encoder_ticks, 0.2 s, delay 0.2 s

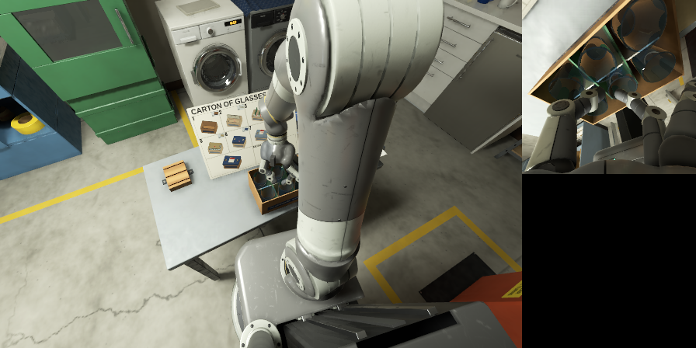R joints -13 12 -16 132 -15 61 101, 370 -17 118, -26 -2 -97, -51 -85 16, 15, tips 0 -18 176, 30 124 157, 0 20 178, -30 125 157. Torso joints 718. Base. Camera 7 140 773, 52 -13 -84, -24 -97 0
1895,2181,1865,3547,1880,2739,3203,15,0,-18,176,30,124,157,0,20,178,-30,125,157,718,0,0,2048

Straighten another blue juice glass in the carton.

1871,2200,1837,3554,1903,2711,3198,6,0,-20,176,30,124,156,0,17,177,-30,125,157,717,0,0,2048
